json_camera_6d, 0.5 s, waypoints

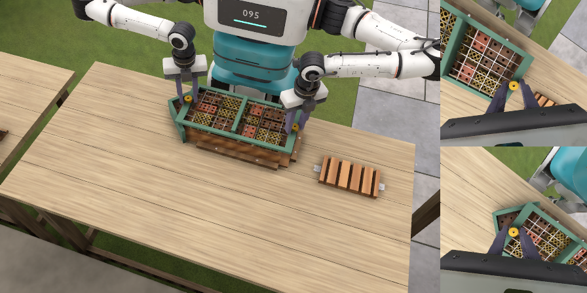R -106 -161 1215, -1 56 83, 99 -11 8, 35. L 236 -63 1152, -1 56 83, 94 -29 20, 35. Base. Camera 1029, 1 -56 -83
{"right": {"position": [-0.106, -0.161, 1.215], "rotation": [-0.135, -0.822, 0.553, 0.991, -0.108, 0.080], "gripper": 0.035}, "left": {"position": [0.236, -0.063, 1.152], "rotation": [-0.348, -0.779, 0.521, 0.938, -0.286, 0.198], "gripper": 0.035}, "base": [0.000, 0.000, 0.000]}

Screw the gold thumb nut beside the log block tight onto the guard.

{"right": {"position": [-0.106, -0.161, 1.215], "rotation": [-0.794, -0.506, 0.337, 0.608, -0.657, 0.446], "gripper": 0.012}, "left": {"position": [0.236, -0.063, 1.152], "rotation": [-0.908, -0.350, 0.230, 0.419, -0.753, 0.507], "gripper": 0.012}, "base": [0.000, 0.000, 0.000]}
